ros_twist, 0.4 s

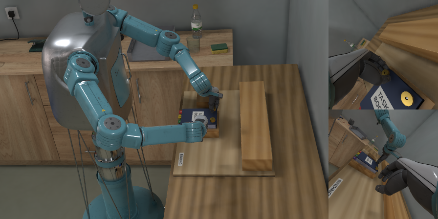R 474 -234 1001, 7 34 -94, 19 92 34, 21, tips 15 29 125, 24 64 126, 6 65 125. L 510 40 934, 0 0 -100, -27 -96 0, 18, tips 15 -30 124, 24 -62 125, 7 -65 125. Base. Camera 599 -1634 2138, -15 80 -58, 99 11 -10

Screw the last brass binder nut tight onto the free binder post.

right_twist: {linear: {x: 0.000, y: 0.000, z: 0.000}, angular: {x: 0.00, y: 0.00, z: 0.00}}
right_gripper: {position: 0.021}
right_thumb: {thumb_x: 0.000, thumb_y: 0.000, thumb_z: 0.000}
right_index: {index_x: 0.000, index_y: 0.000, index_z: 0.000}
right_middle: {middle_x: 0.000, middle_y: 0.000, middle_z: 0.000}
left_twist: {linear: {x: 0.000, y: 0.001, z: 0.000}, angular: {x: 0.00, y: 0.00, z: -2.04}}
left_gripper: {position: 0.000}
left_thumb: {thumb_x: 0.003, thumb_y: -0.044, thumb_z: -0.013}
left_index: {index_x: -0.003, index_y: 0.011, index_z: -0.005}
left_middle: {middle_x: -0.002, middle_y: 0.024, middle_z: -0.007}
cmd_vel: {linear: {x: 0.000, y: 0.000}, angular: {z: 0.000}}
